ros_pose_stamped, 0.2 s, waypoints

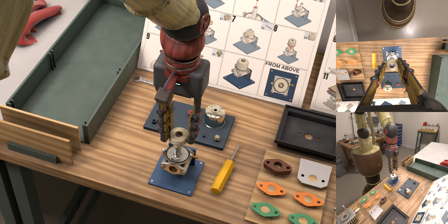R 549 -176 133, 1 -1 -100, 11 99 -1, 38. Base. Camera -183 -324 947, 68 16 -71, 25 -97 2
pose: {position: {x: 0.5486, y: -0.1759, z: 0.1335}, orientation: {x: 0.054, y: 0.999, z: -0.003, w: 0.004}}
gripper: {position: 0.0380}
base: {forward: 0.0000, left: 0.0000, turn_left: 0.000}

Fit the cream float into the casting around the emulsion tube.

pose: {position: {x: 0.5480, y: -0.1772, z: 0.1273}, orientation: {x: 0.053, y: 0.999, z: -0.004, w: 0.001}}
gripper: {position: 0.0355}
base: {forward: -0.0001, left: -0.0001, turn_left: 0.000}
